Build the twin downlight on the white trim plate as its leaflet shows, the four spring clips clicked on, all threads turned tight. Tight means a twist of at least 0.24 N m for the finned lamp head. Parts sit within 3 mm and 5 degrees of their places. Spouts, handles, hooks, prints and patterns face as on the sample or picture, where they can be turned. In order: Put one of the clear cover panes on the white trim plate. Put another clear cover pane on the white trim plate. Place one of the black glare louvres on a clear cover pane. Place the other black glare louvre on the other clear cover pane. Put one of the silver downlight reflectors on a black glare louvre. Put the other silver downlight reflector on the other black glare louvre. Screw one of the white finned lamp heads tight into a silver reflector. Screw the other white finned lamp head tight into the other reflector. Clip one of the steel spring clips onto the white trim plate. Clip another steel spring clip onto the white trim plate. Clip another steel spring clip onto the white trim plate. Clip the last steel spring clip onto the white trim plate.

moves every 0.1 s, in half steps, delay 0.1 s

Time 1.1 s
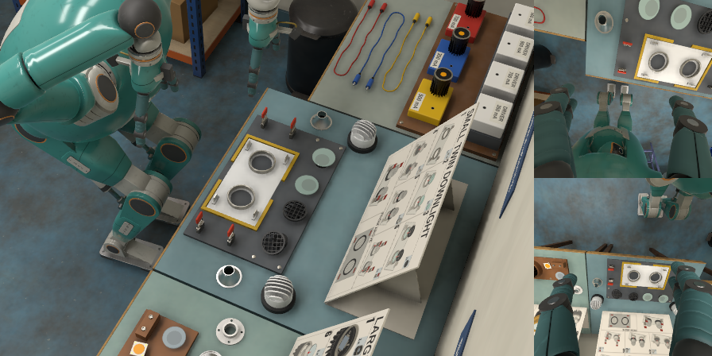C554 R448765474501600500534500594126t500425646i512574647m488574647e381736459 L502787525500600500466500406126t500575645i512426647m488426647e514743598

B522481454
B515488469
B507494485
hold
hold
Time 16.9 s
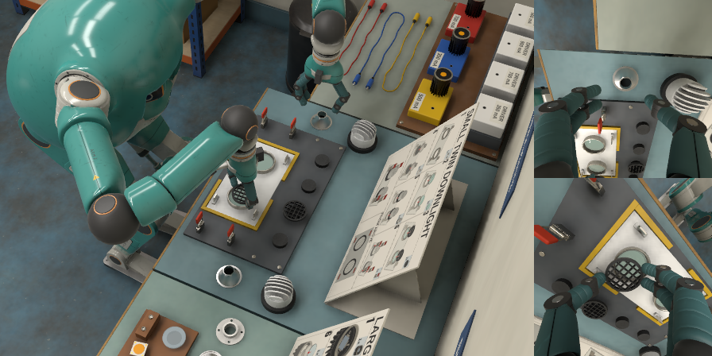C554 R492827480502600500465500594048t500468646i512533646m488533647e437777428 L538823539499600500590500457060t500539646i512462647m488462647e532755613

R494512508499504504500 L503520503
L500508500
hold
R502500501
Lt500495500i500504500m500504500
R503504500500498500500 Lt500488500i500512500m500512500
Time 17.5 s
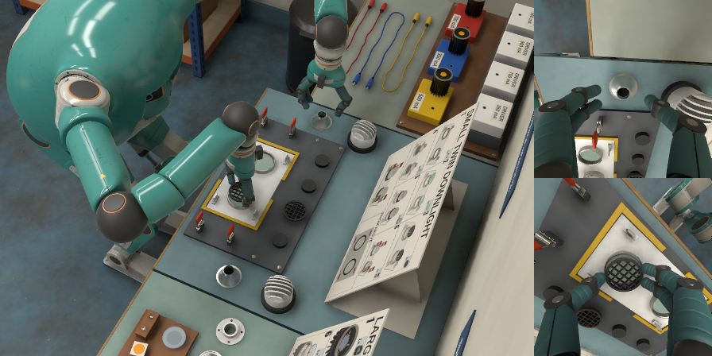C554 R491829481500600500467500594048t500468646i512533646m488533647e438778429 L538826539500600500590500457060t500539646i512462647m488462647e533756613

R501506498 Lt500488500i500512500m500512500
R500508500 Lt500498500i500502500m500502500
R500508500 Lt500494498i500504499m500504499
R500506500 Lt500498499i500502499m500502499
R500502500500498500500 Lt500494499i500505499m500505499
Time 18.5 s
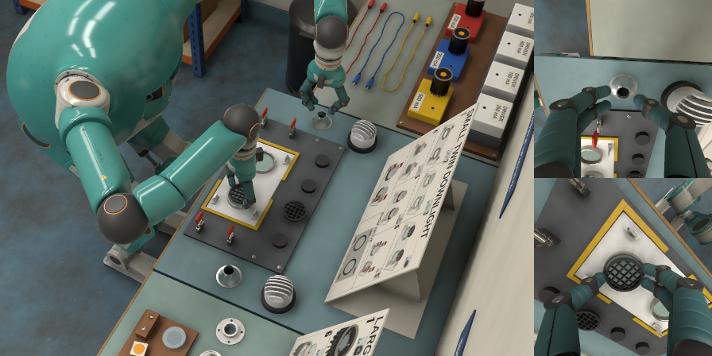C554 R491831481500600500465500594049t500467646i512533647m488533647e438779428 L538825539500600500590500457031t500524645i512475646m488476646e533756613

Rt500498500i500502500m500502500 Lt500502500
Rt500497500i500504500m500504500
R500498500t500496500i500505500m500505500
R501488498500498500500t500495500
R507474498500492500500
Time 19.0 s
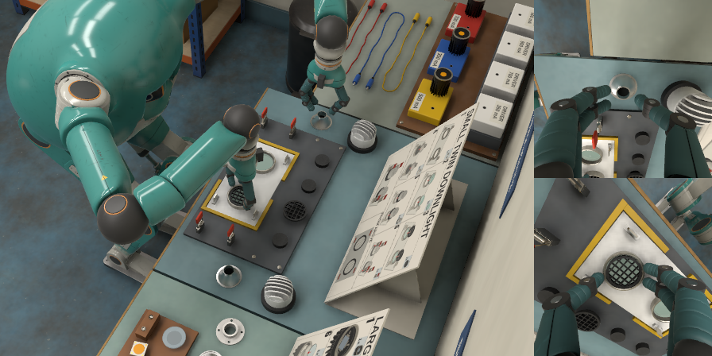C554 R491831481500600500465500594057t500463646i512537647m488537647e438779428 L538825539500600500590500457033t500525645i512475647m488476647e533756613

R525466492502480501500
R550464484502466501500
R574474474502456501500 L500500500
R590488471500450500500
R591502469500450500500
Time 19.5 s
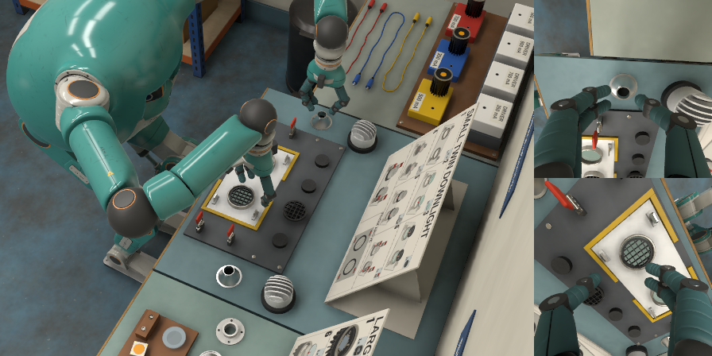C554 R504823477499600501441499581061t500461646i512539647m488539647e447778433 L538825539500600500590500457033t500525645i512475647m488476647e533756613

R584508471500454500500
R559514479501468498500
R536516488501478498500
R515512494
hold
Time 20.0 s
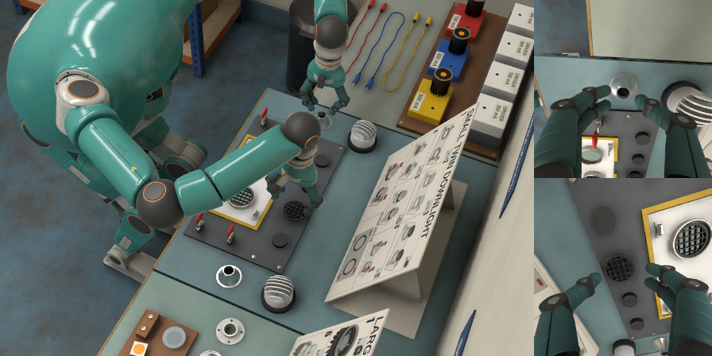C554 R521825471499600501418499558061t500460646i512539647m488539647e456781438 L538825539500600500590500457033t500525645i512475647m488476647e533756613

R500500500498500499500
R500500500
R500502500
R500506500
R501512498
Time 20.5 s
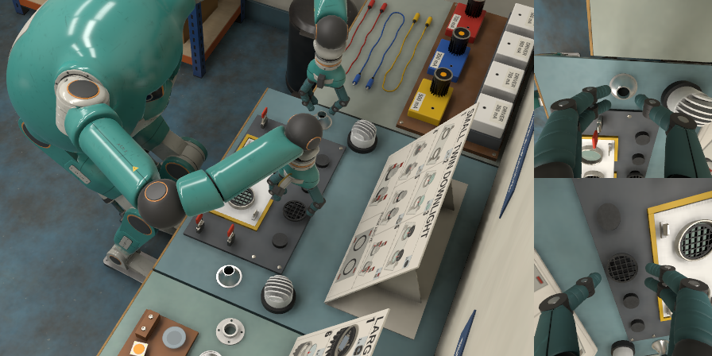C554 R521826471500600500418500558061t500460646i512539647m488539647e456781438 L538825539500600500590500457033t500525645i512475647m488476647e533756613

R504524498
R504532498
R501528498
R500516500
R500508500
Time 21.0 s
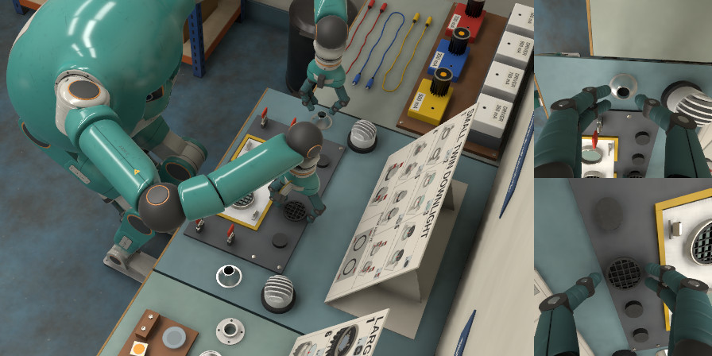C554 R521832471500600500418500558061t500460646i512539647m488539647e456784438 L538825539500600500590500457033t500525645i512475647m488476647e533756613

hold
hold
hold
Rt500505500i500495500m500495500
hold
Rt500505500i500495500m500495500
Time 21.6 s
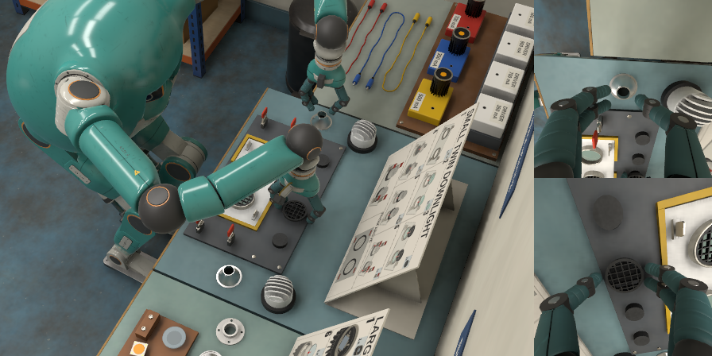C554 R521833471500600500418500558055t500464646i512536647m488536647e455784438 L538825539500600500590500457033t500525645i512475647m488476647e533756613

Rt500505500i500495500m500495500
Rt500506500i500495500m500495500
Rt500506500i500495500m500495500
Rt500503499i500499500m500498499
Rt500505498i500497499m500496499
R500494500e502490501
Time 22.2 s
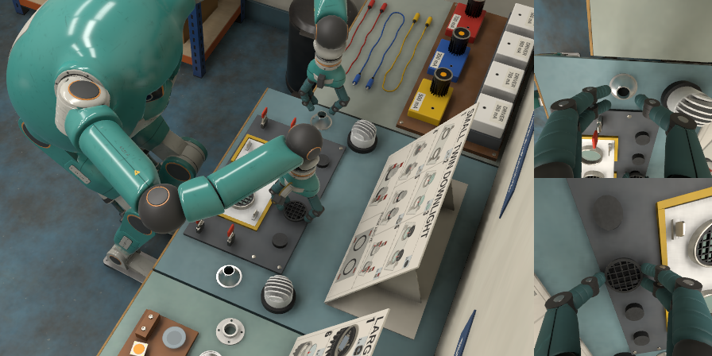C554 R521832471500600500418500558048t500467646i512533647m488532647e455784438 L538825539500600500590500457033t500525645i512475647m488476647e533756613

R499484502t500506499i500495499
R495468509m500495499
R487452525
R476452550
R463464576500502500500
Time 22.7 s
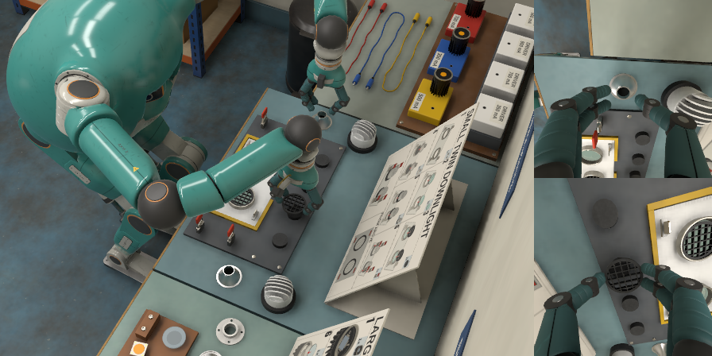C554 R519825475500600500418500558047t500468646i512532646m488532647e456779438 L538825539500600500590500457033t500525645i512475647m488476647e533756613

R455482591
R450494597
R453508594500502500500
R456520586
R467528564
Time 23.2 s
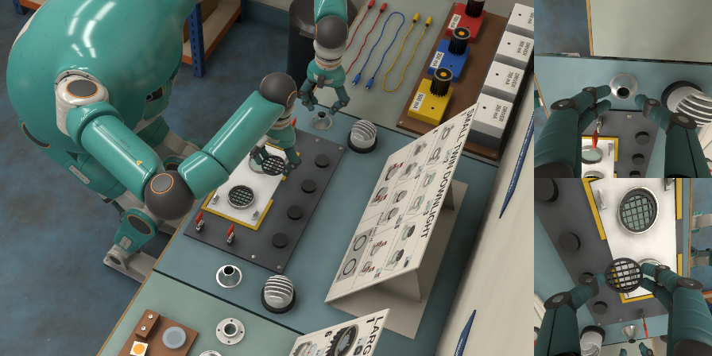C554 R506823499500600500419500559047t500468646i512532646m488532647e461779442 L538825539500600500590500457033t500525645i512475647m488476647e533756613

R482532537
R493526515500500500500
hold
R500502500
hold
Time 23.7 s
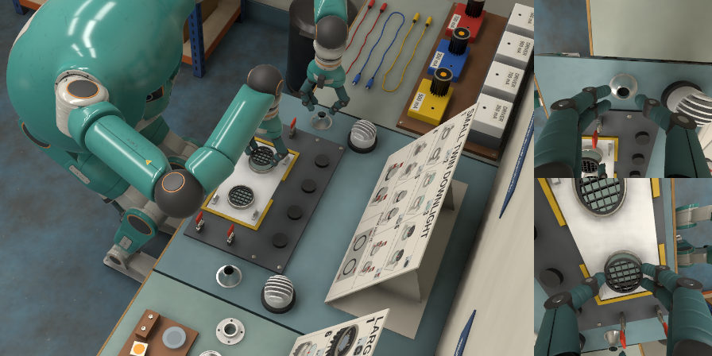C554 R503828506500600500419500559047t500468646i512532646m488532647e463781444 L538825539500600500590500457033t500525645i512475647m488476647e533756613

hold
R501504498 L501506498
R500508500500498500500 L501512498
R500510500 L503522497
R500510500 L503530497
L501526498
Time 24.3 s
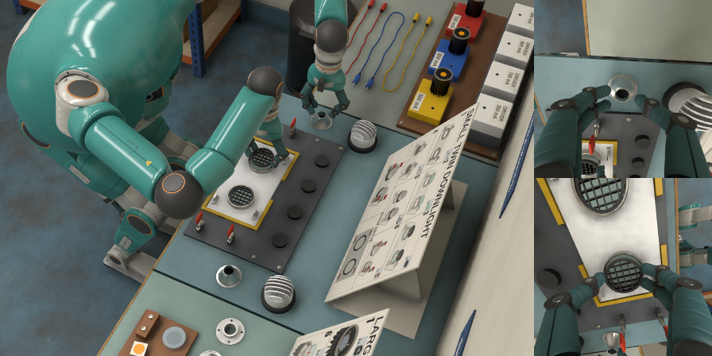C554 R503830506500600500419500558047t500468646i512532646m488532647e463782444 L539831539500600500590500457033t500525645i512475647m488476647e534758612

L500516500
L498508499
hold
L500500500
hold
R500502500t500504500i500497500m500497500 Lt500496501i500505500m500505500
Rt500501500i500499500m500499500 Lt500496501i500506500m500506500
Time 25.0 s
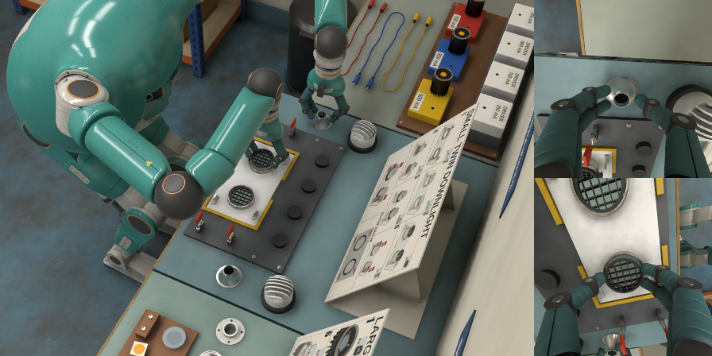C554 R503830506500600500419500558047t500468646i512532646m488532647e463783444 L539832539500600500590500457032t500525645i512476647m488476647e534759612

R500504500t500499500i500501500m500501500 Lt500495500i500506500m500506500
Rt500498500i500502500m500502500 Lt500494500i500506500m500506500
Rt500497500i500503500m500503500 Lt500494500i500506500m500506500
Rt500496500i500505500m500505500 Lt500494500i500506500m500506500
R500498500t500495500i500505500m500505500 Lt500498499i500502499m500502499
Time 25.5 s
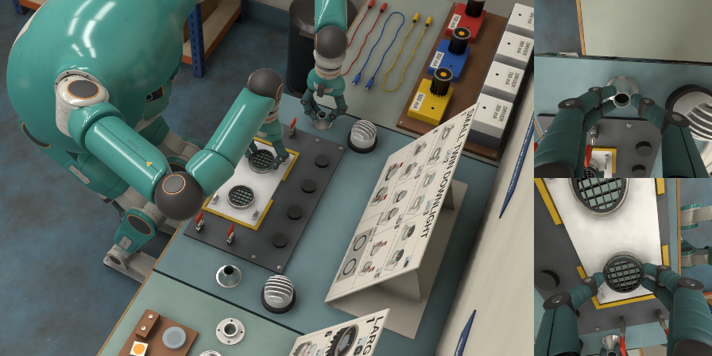C554 R503831506500600500419500558053t500465646i512535647m488534647e463783444 L539832539500600500590500457017t500518646i512484647m488484647e534759612

R500484500500498500500i500503500m500503500 Lt500495497i500504498m500504498
R500466497i500501500e497474500 L500500500t500493497i500505498m500505498
R495446481500496500500 L500488500
R489432460500496500500 L500472500
R481444432500494500500e449462465 L497444497i500505498m500505498
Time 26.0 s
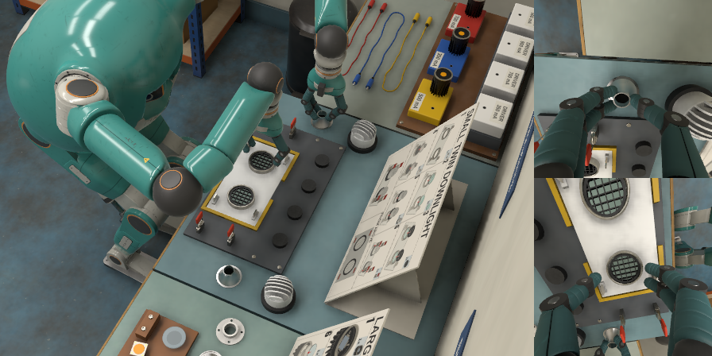C554 R502822503500600500417500557060t500461646i512538647m488538647e459776442 L539830539500600500590500457016t500517646i512484647m488484647e534758612

R476464407500494500500e424464454 L491418492
R472482396502494501500e416482451 L474412475
R471496392502492501500e414500454 L457424458
R472500390500492500500e411498460 L438448440
R470502389500494500500 L424474431
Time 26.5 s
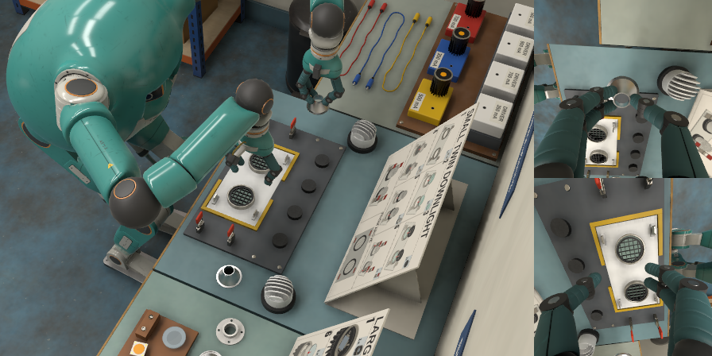C554 R496816477500600501414500551060t500461646i512538647m488538647e437772429 L532810532500600500590500457016t500517646i512484647m488485647e530749605

R472500390500494500500 L418488426e479478422
R472502390499494502500 L417498425e474482418
R471502392499494502500 L420510425e473490417
R472508393500494500500 L424524429
R476524404500494500500 L438546443
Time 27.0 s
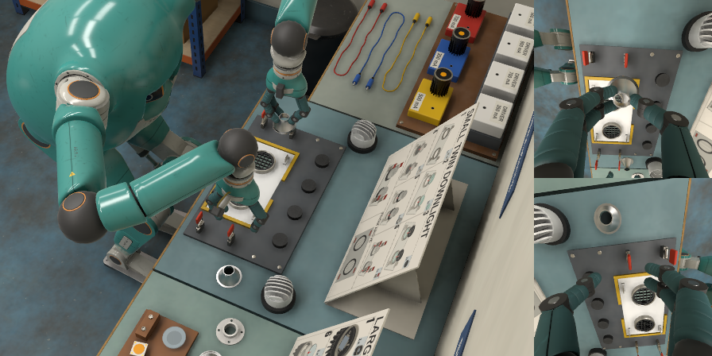C554 R489816448500600500412499547060t500461646i512538647m488538647e418772424 L510810512500600500590500457016t500517646i512484647m488485647e523745583

R480540421500494500500 L455566460
R489544451498494499500 L478560479
R494536479 L494542492
R498520496 L498520499
hold
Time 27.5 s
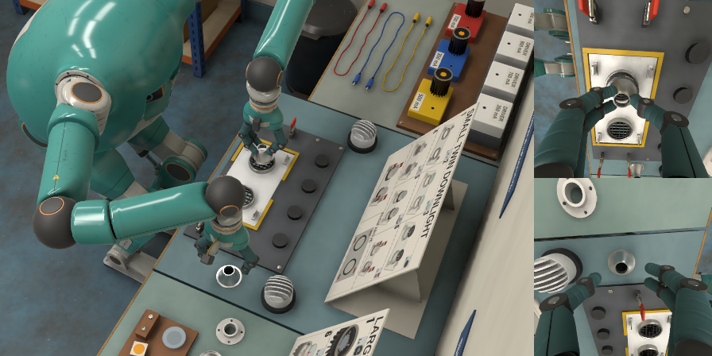C554 R485825433500600500410500543060t500461646i512538647m488538647e411774423 L502823505500600500590500457016t500517646i512484647m488485647e523750575

hold
hold
R503506500t500509500i500492500m500491500 L502504501
R504512498t500512500i500488500m500488500 L500508500
R504522498t500512500i500488500m500488500 L500514500
R504530498t500503499i500498500m500497500 L499516502
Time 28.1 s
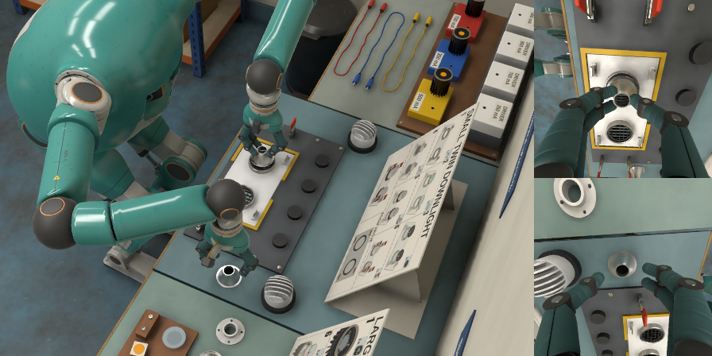C554 R486827433500600500410500543043t500469646i512530647m488529647e412775423 L502824505500600500590500457016t500517646i512484647m488485647e523751575

R504526498t500507498i500495499m500495499 L499514502
R503516500t500503500i500499500m500498500 L500510500
R500508500t500505499i500496499m500496499
Rt500500501i500498500m500499500
hold
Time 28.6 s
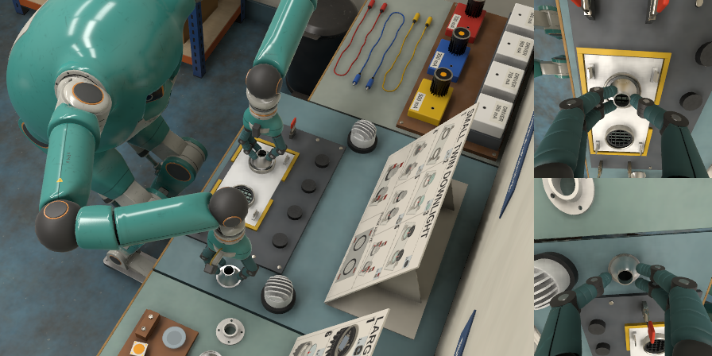C554 R486832433500600500410500543031t500476645i512524646m488524646e412776423 L502827505500600500590500457016t500517646i512484647m488485647e524752575

hold
Rt500504500i500497500m500497500 L500502500t500495499i500504499m500504499
Rt500506499i500496500m500496500 Lt500498500i500501500m500501500
Ri500496500m500496500 L500502500t500501500i500499500m500499500
Rt500505500i500496500m500496500 Lt500502500i500498500m500498500
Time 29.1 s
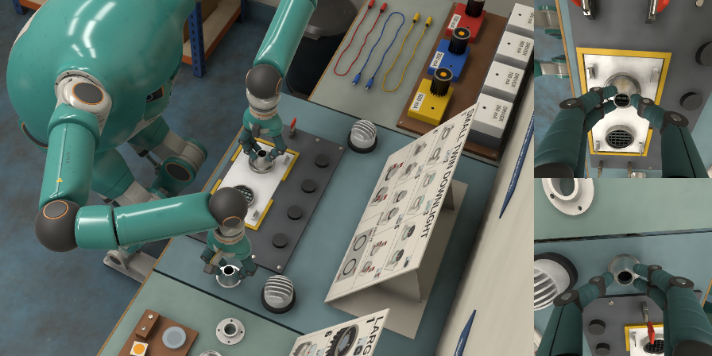C554 R486832433500600500410500543023t500480645i512521646m488521646e412776423 L502827505500600500590500457017t500518646i512484647m488484647e524752575

Rt500504500i500496500m500496500 L500502500t500503500i500497500m500497500
Rt500504500i500496500m500496500 L500500500t500504500i500495500m500495500
Rt500499500i500496500m500496500 L500488500t500511500i500488500m500488500
R500498500t500501500i500499500m500499500 L502472501500498500500t500518499i500481499m500481499
R500488500t500504498i500498499m500498499 L513454503500490500500t500520499i500479499m500479499
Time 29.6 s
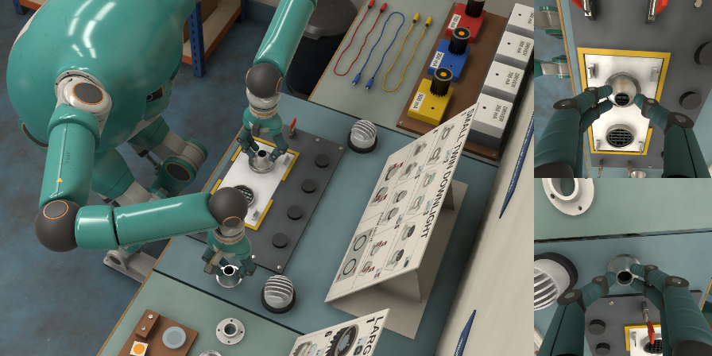C554 R486832432500600500410500543018t500482646i512517647m488517647e412776423 L502825505500600500591500458041t500530646i512472647m488472647e523751575

R500472500t500507498i500498499m500498499 L530446507500480500500m500485500
R502444504i500497499e505478504 L560454519500472500500i500492500m500492500
R503420513m500497499e512476505 L585472527500468500500
R503414534i500496499m500496499e519478505 L601486532500466500500
R506426558 L604498532500464500500
